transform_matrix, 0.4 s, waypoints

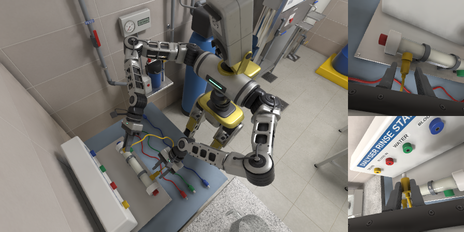R 575 -63 200, 66 40 -64, 0 -85 -53, 19. L 514 77 79, 65 -14 -75, 0 -98 18, 40. Base. Camera 653 303 911, -40 -42 -82, -76 65 4
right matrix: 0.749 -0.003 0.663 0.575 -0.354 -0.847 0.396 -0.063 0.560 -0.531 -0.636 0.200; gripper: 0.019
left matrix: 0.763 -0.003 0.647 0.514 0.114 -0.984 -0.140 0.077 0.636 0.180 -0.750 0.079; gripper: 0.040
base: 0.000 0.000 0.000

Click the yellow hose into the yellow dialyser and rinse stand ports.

right matrix: 0.749 -0.003 0.663 0.578 -0.354 -0.847 0.396 -0.044 0.560 -0.531 -0.636 0.198; gripper: 0.000
left matrix: 0.742 0.106 0.662 0.490 0.178 -0.983 -0.041 0.108 0.647 0.148 -0.748 0.122
